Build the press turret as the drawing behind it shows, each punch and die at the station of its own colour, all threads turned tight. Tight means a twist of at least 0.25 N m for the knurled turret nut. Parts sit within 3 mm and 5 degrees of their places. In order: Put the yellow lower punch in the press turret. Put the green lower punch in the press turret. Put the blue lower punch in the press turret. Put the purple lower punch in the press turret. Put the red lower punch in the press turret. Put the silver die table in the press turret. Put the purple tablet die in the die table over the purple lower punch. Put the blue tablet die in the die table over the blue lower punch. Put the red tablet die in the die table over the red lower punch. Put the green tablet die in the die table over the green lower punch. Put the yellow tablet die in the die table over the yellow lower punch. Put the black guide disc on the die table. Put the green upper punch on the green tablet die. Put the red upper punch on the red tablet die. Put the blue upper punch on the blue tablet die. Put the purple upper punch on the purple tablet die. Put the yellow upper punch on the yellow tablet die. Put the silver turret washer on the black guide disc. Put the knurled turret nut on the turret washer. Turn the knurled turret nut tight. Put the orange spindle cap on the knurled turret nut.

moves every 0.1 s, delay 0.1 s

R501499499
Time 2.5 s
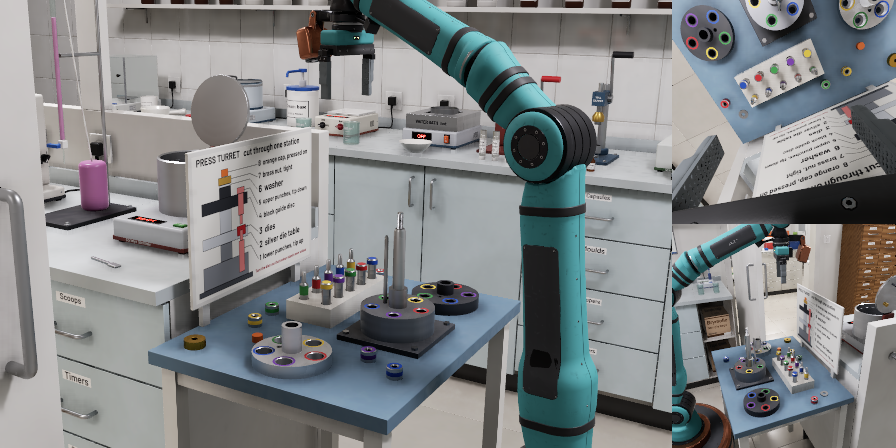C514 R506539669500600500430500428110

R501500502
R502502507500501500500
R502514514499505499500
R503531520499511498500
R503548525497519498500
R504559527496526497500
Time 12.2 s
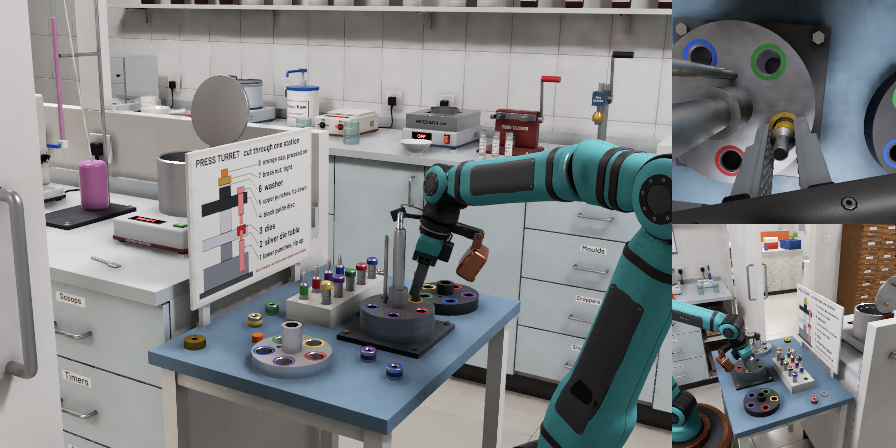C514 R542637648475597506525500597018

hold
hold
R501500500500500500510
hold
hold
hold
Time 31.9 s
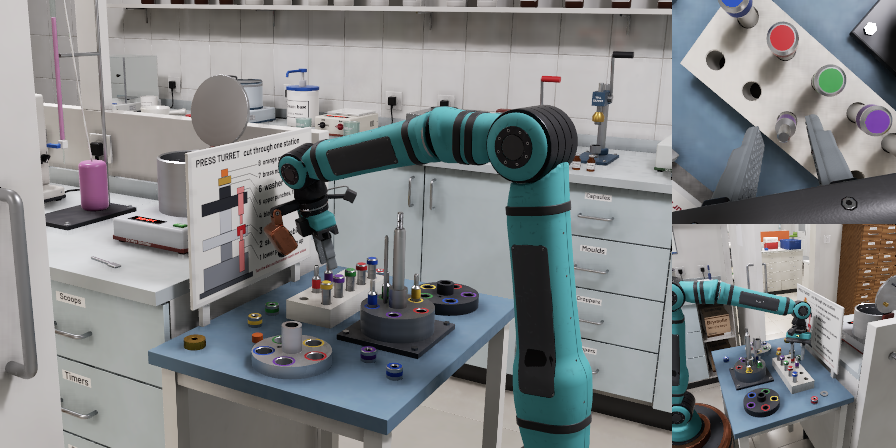C514 R498635684524597509537500407037

R501520499
R501512499
hold
hold
R500499499500500500463
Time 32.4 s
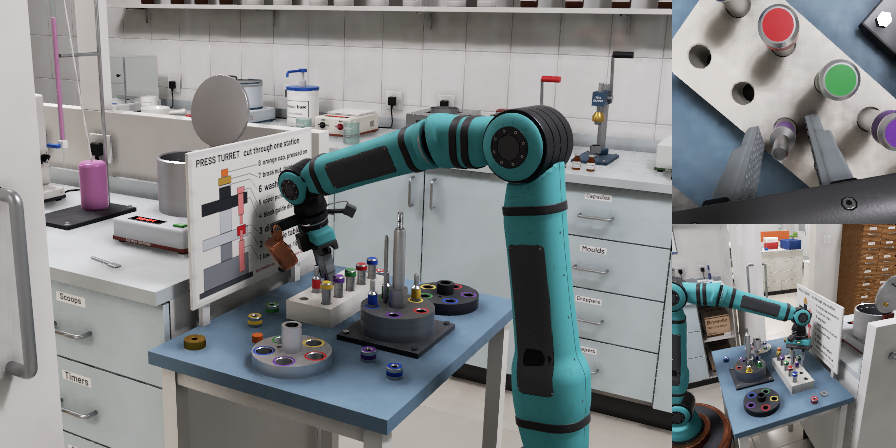C514 R498641684525596510537500407037

hold
hold
hold
R501498500
R501491500
R501483500
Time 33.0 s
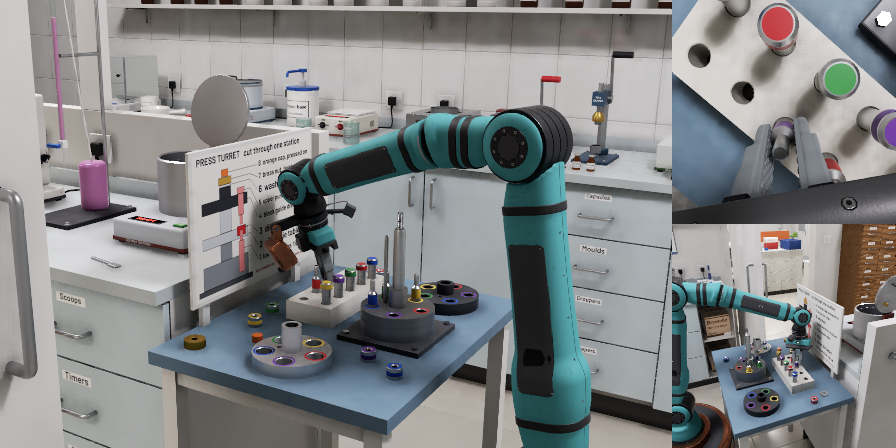C514 R498641684525596510537500407018

R501473499
R501468499
R500470499
R500477500
R500486500
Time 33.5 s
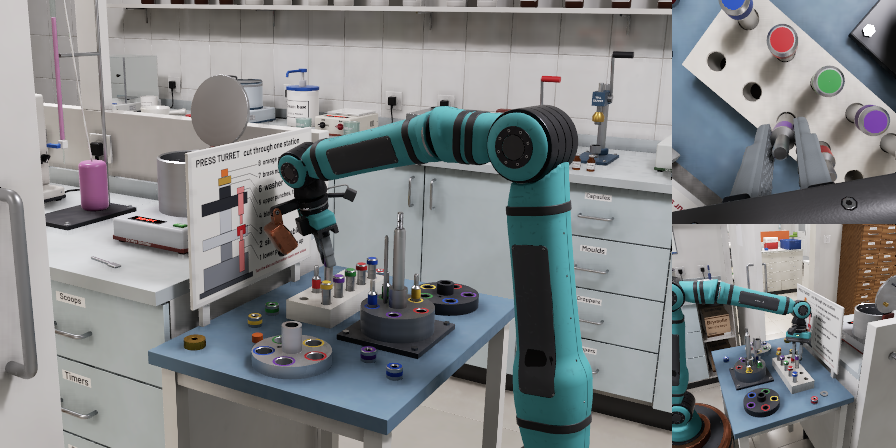C514 R498631684525596510537500407018

hold
hold
R501498499
hold
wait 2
R501488497
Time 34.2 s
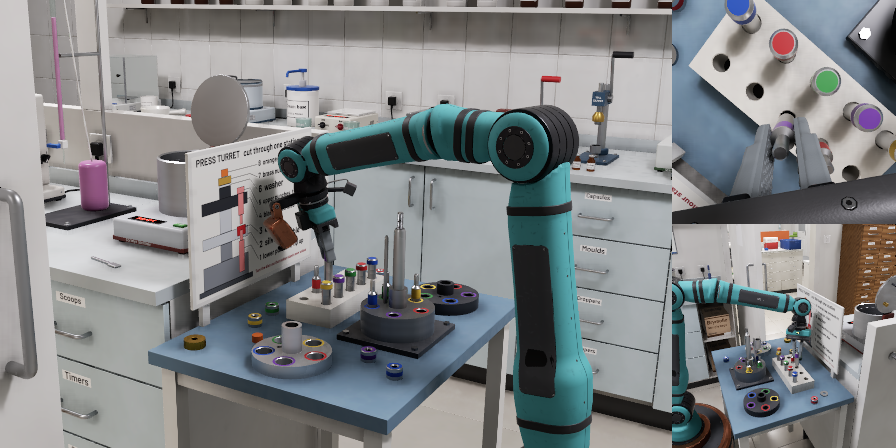C514 R498629684525596510537500407018

R502477493501500501500
R506466479501499501500
R510462463501498500500
R514467447500497500500
R517474438500497500500
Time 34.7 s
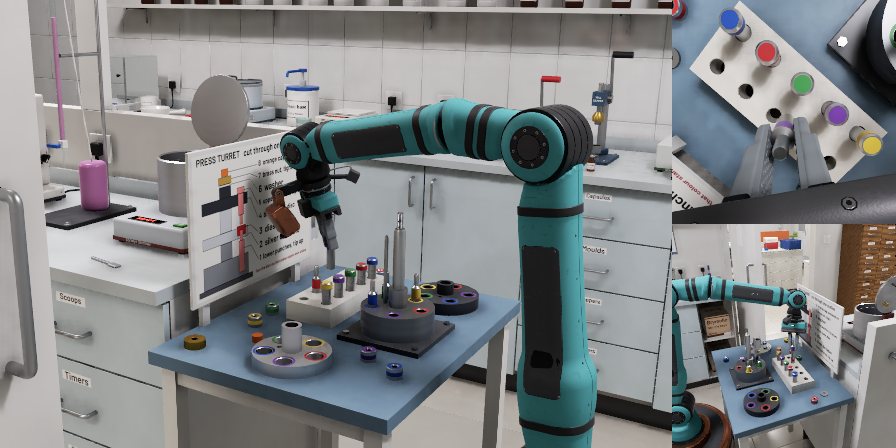C514 R500620677524596511538501408018

R522481434500496500500
R527483434500496500500
R533484436499496500500
R539483439499496500500
R544484443499497500500
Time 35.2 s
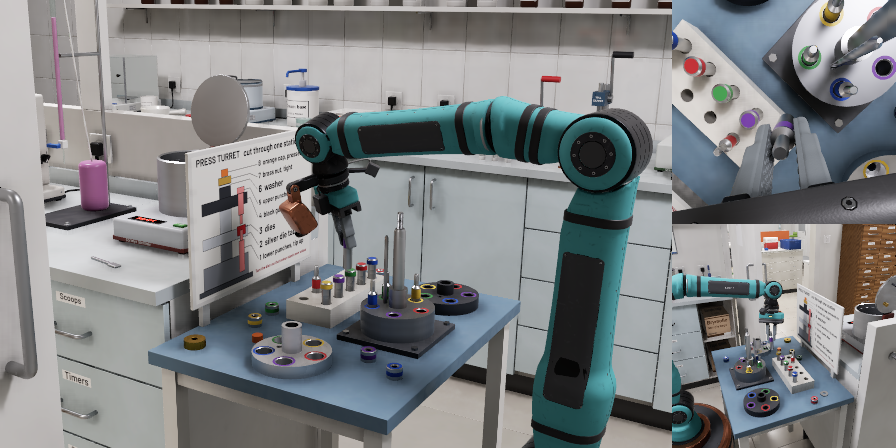C514 R510612651524596513544501410018

R546487446500497500500
R545500450
R541516456
R531531467
R520540479
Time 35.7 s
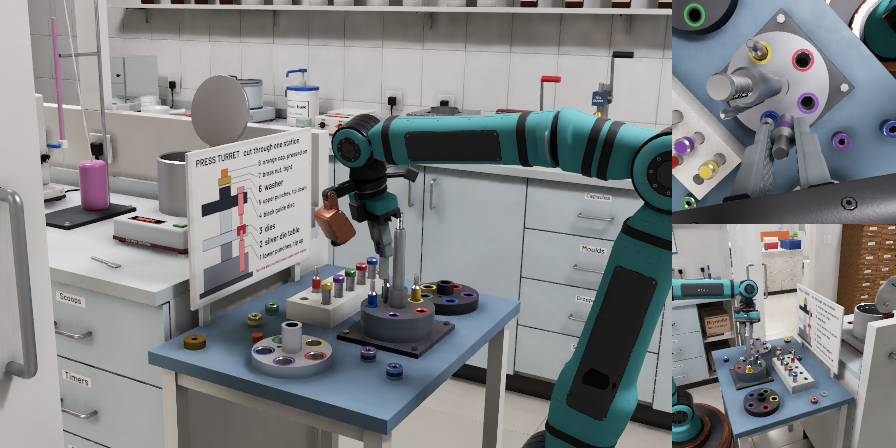C514 R527612630523596514547501412018

R510537489499500500500
R505530495
R502521498
R502517499
R501516499
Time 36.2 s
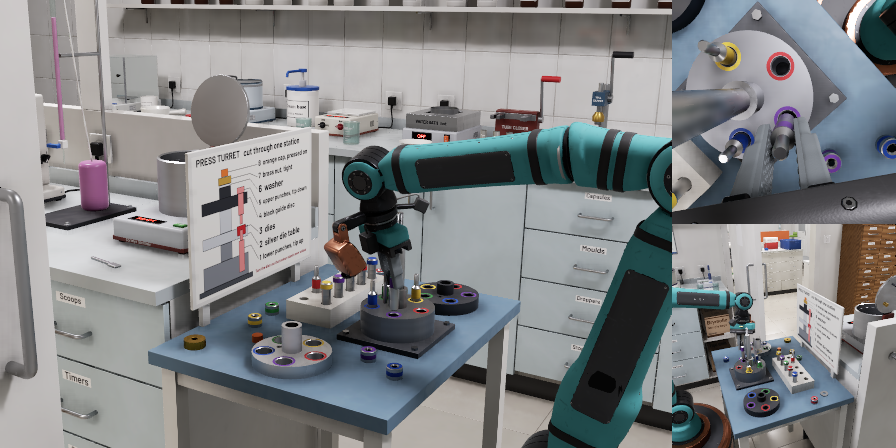C514 R530626627523596513547500412018

R501517499
R501520499
R500523500
R501522500
R500517500
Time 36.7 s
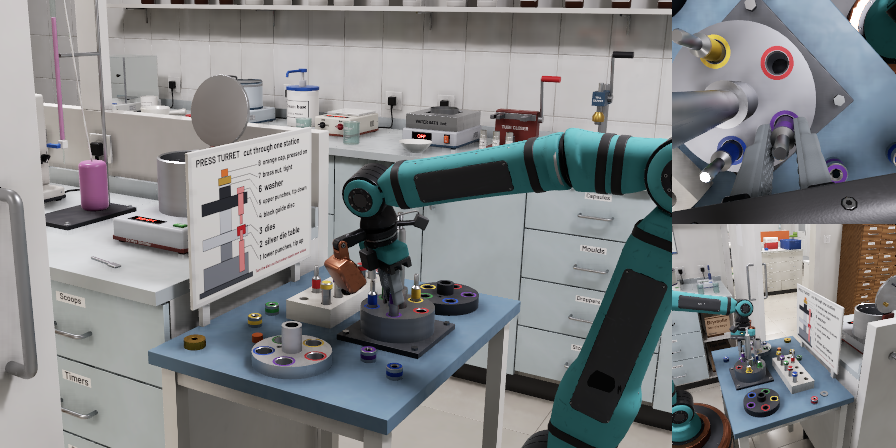C514 R530635627523596513547500411018

hold
R501504499
hold
hold
hold
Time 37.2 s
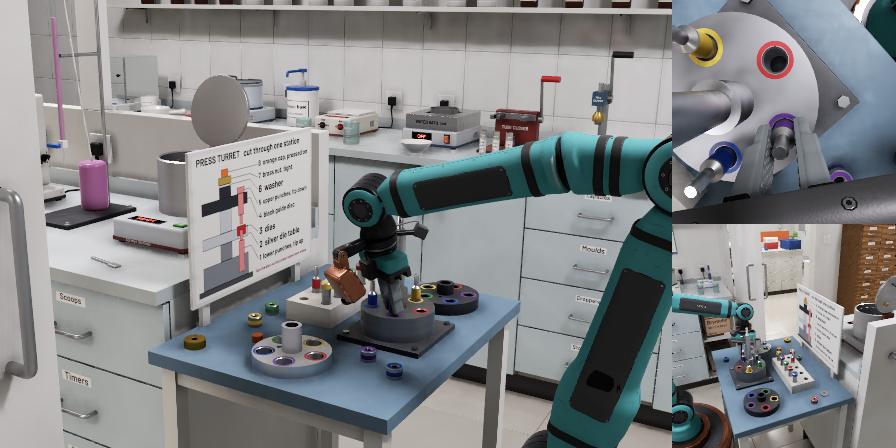C514 R530637627523596513547501412018

R501499499500500500510
hold
hold
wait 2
R500499500
R500493500
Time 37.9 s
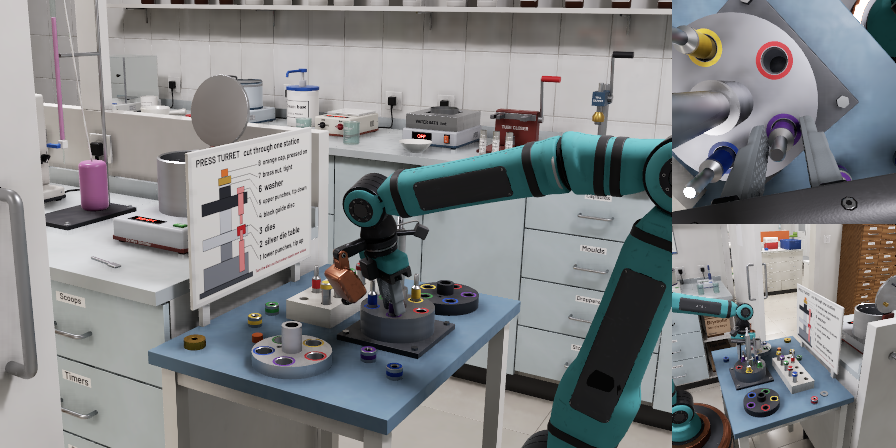C514 R530637626523596513547501412028

R500482500
R499467501
R495452505
R485449514
R471457527
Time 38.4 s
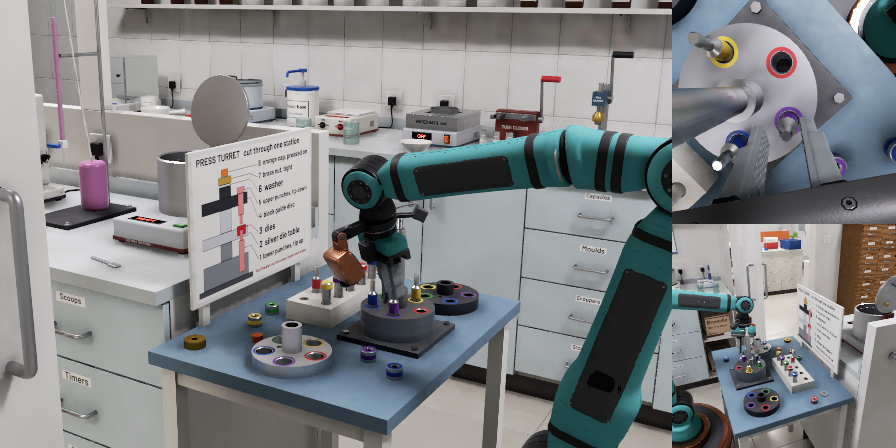C514 R529627627523597513547501412028

R458474539
R449492547
R446505552500500499509
R447510555
R450508558500500500500
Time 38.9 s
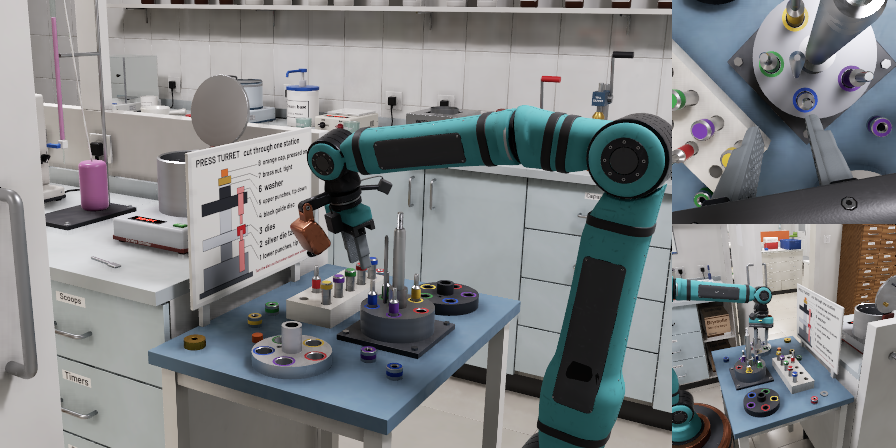C514 R512620644523596512546500411037

R454503561
R460503560
R467508556
R477515543
R486519527
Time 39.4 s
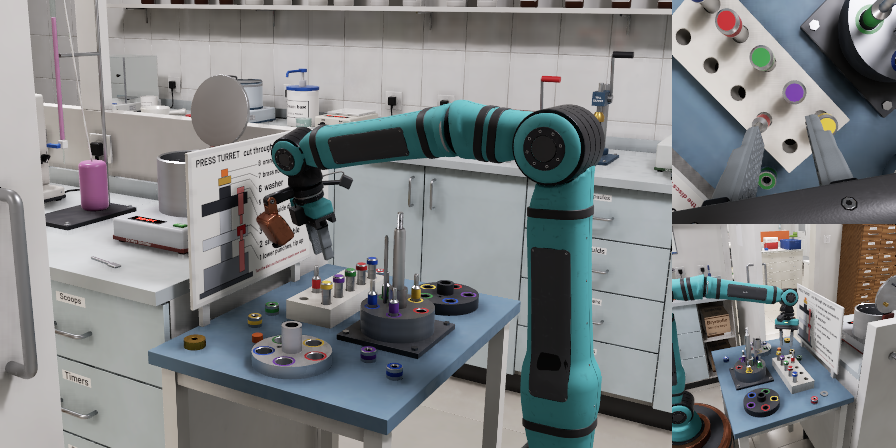C514 R494623668523597512546499411037

R494517513
R498511505
hold
hold
hold
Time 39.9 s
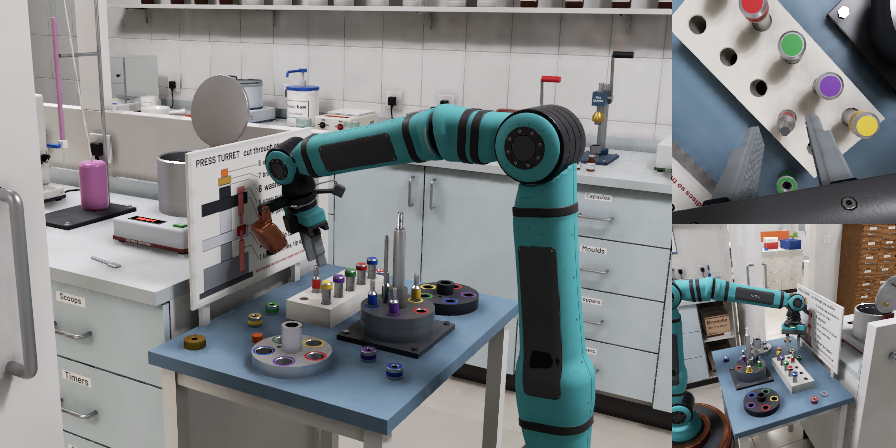C514 R492628673523596512546500411037

hold
R501509499
R501519500500499501500
R501528500
R501530500
R501526499
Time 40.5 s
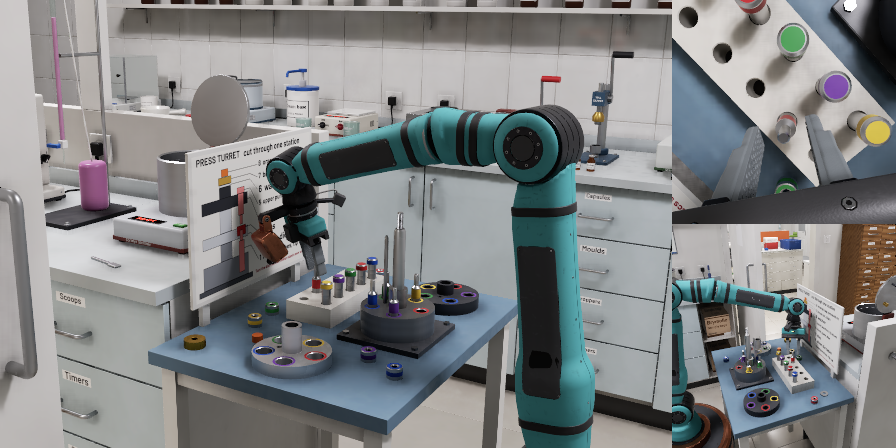C514 R492636673523597512547500412037

R500520499
hold
R501505499
hold
R501500500500500500463
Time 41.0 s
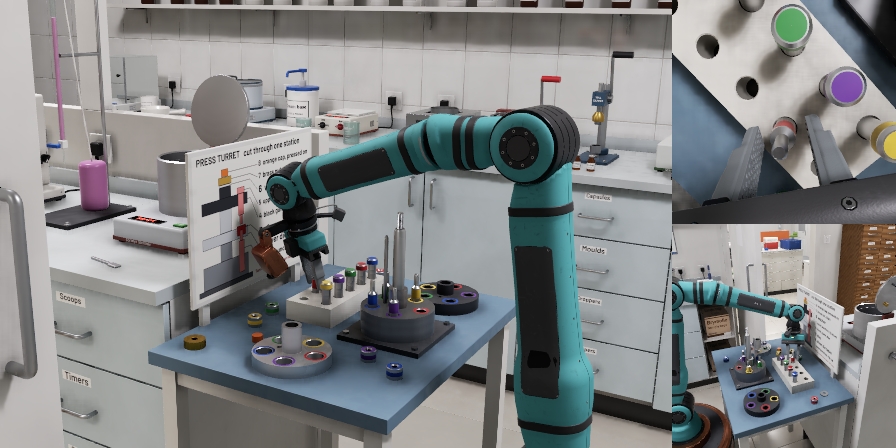C514 R492641673523597512547500412037

hold
R500499500
hold
R500497499
R501491499
R501483500
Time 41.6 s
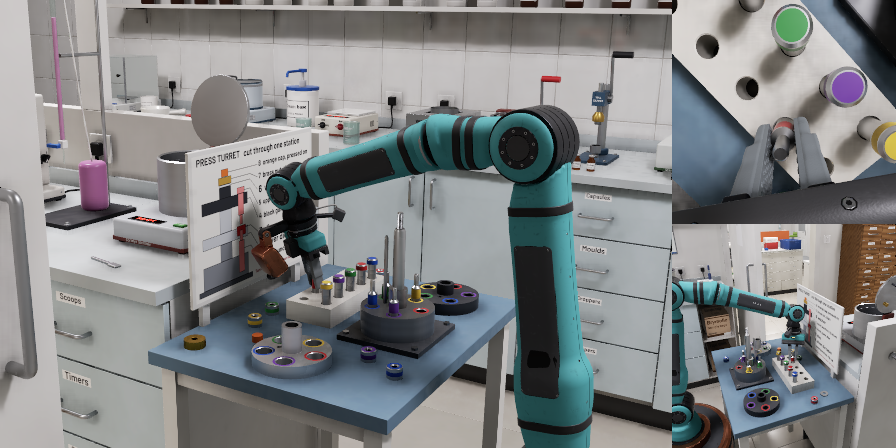C514 R492641673523597512547500412018

R501473500
R501467500
R501470499
R501477499
R501487499
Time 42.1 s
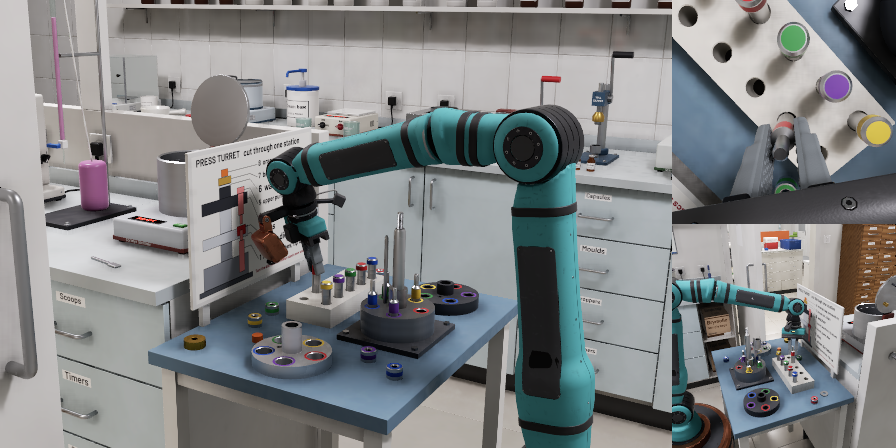C514 R492632673522597512547500412018

hold
hold
hold
hold
R503487499
R507475498500498500500
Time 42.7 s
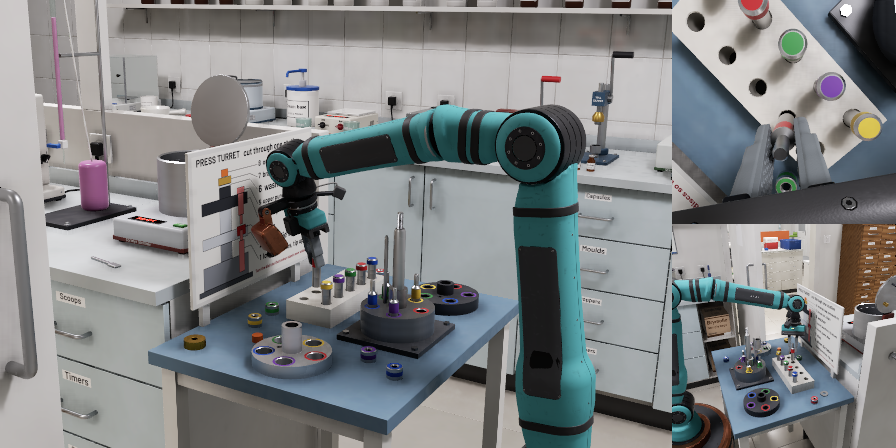C514 R492629673523597512547500412018

R520460496500493500500
R533451494500488500500
R547448491500482500500
R555449489500477500500
R560453487500475500500
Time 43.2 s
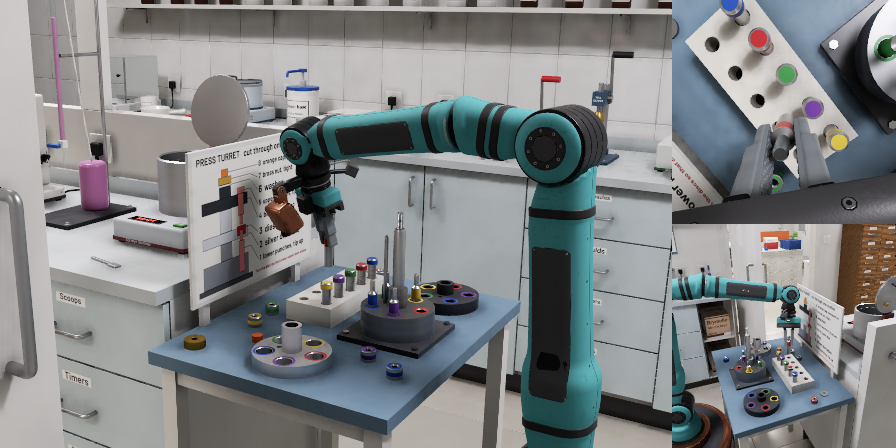C514 R502613671520597515559500420018

R560455485500474499500
R559456480500474499500
R556456473501473499500
R552456464501473500500
R547458456500474500500
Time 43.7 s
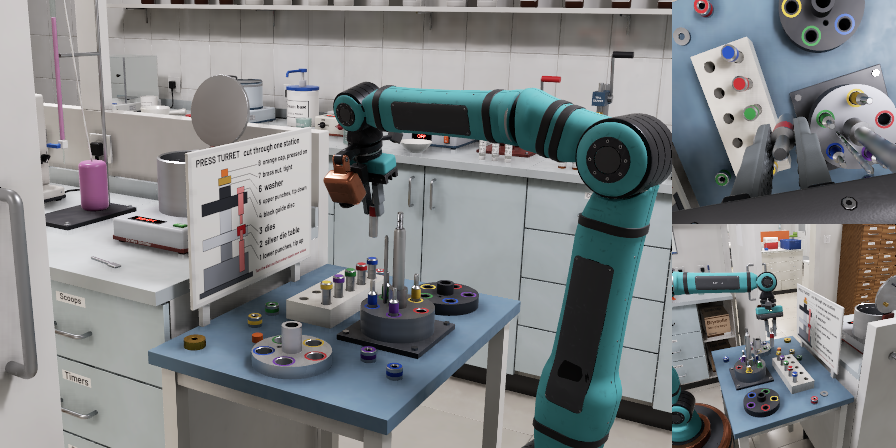C514 R524597665514597521583500444018

R539463449500474500500
R532471445500475499500
R525490447500476499500
R520511453500478500500
R515537463499478500500
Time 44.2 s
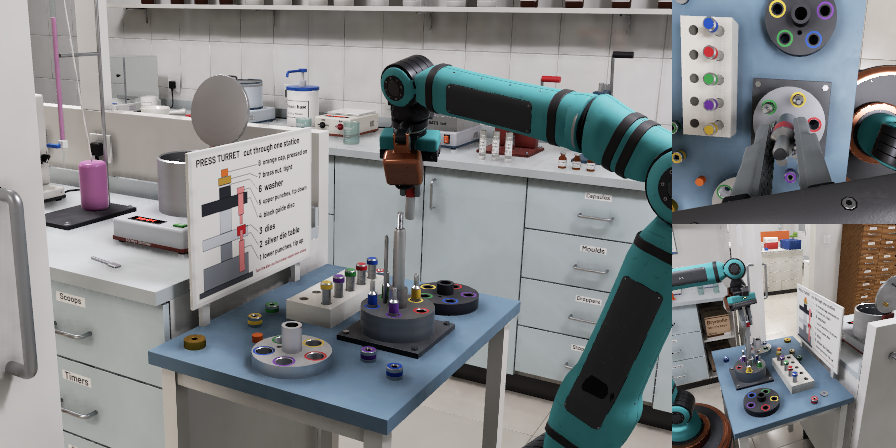C514 R539584645506596526597500477018

R511555472499479500500
R508567480500482500500
R505571487500488500500
R503567492500493500500
R502560496
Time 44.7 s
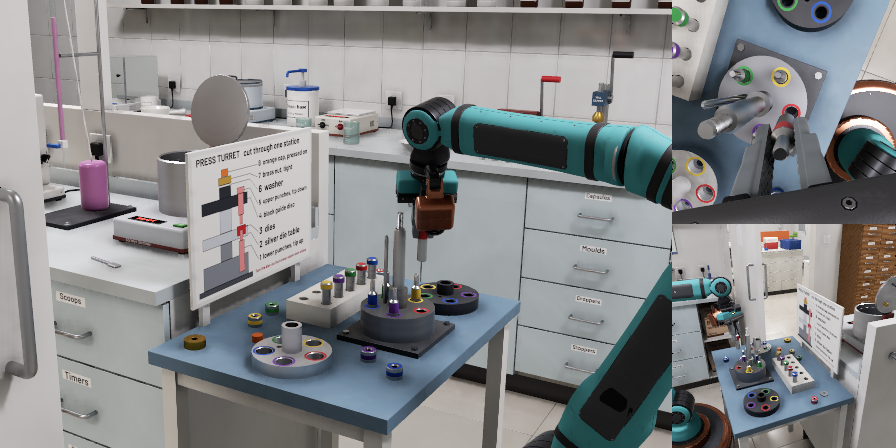C514 R544608634499596526600500505018

R501547498
R501535499
R501524499
R501518499
R500516499
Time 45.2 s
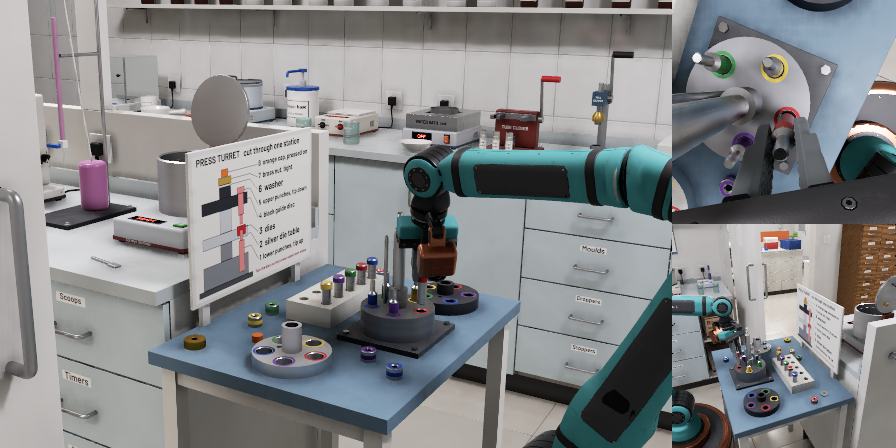C514 R544625633499597526600500506018

R500517499
R500520500
R501524500
R501522500
R501517499
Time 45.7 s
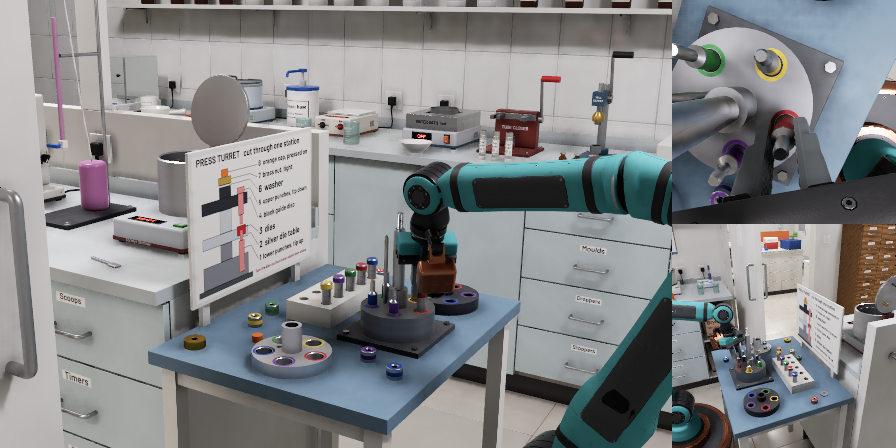C514 R544632633498597526600500507018

R501510499
hold
hold
hold
hold
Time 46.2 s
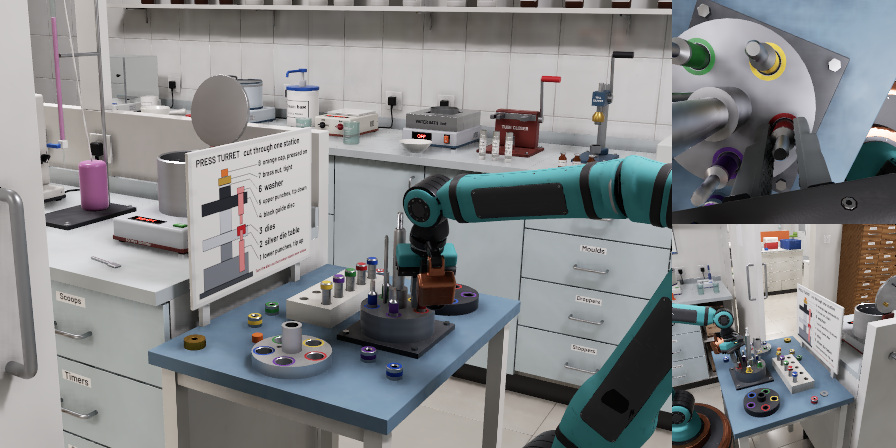C514 R544637633498597526600500507018

R501499500500500500510
hold
hold
hold
R500494500
R500483500
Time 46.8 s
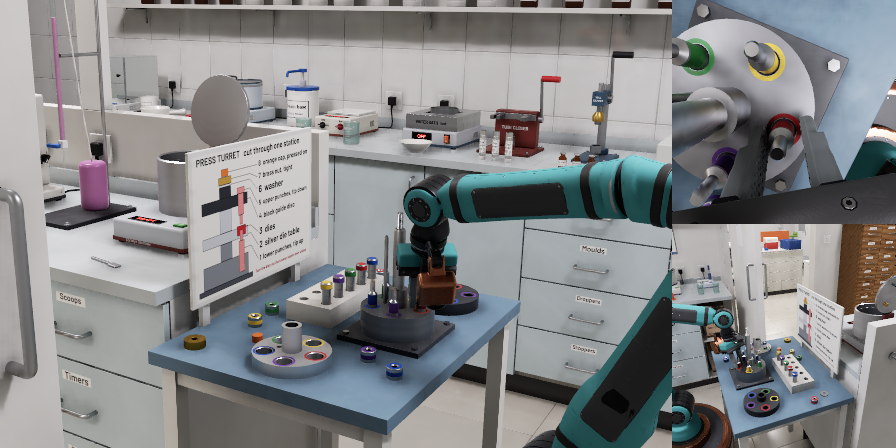C514 R544637633498597526600500507028

R497469498
R492455496501499500500
R481451491503497500500
R466456485505494501500
R453468479507493501500
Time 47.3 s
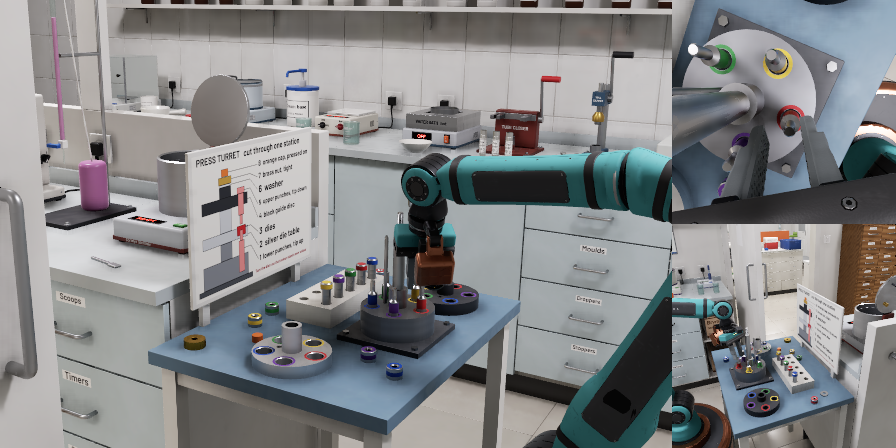C514 R542625632498596527600500508028

R444481475508492501500
R439491472508491502536
R434497470509490502500
R432499469509490503500
R430500468509490503500
